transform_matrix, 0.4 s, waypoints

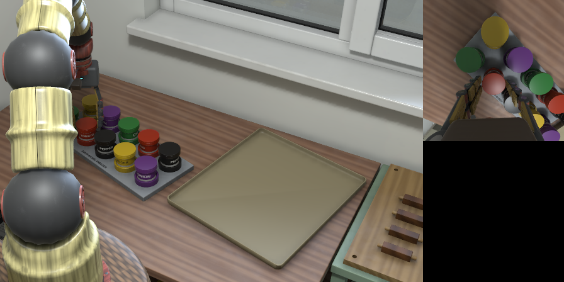R 470 549 83, -2 -1 -100, 76 -65 -1, 61. Base. Camera -318 -706 1117, 57 56 -60, 71 -70 2
matrix: 0.645 0.764 -0.016 0.470 0.764 -0.645 -0.008 0.549 -0.017 -0.007 -1.000 0.083; gripper: 0.061
base: 0.000 0.000 0.000

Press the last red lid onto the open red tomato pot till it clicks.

matrix: 0.645 0.764 -0.019 0.471 0.764 -0.645 -0.005 0.549 -0.016 -0.011 -1.000 0.089; gripper: 0.068
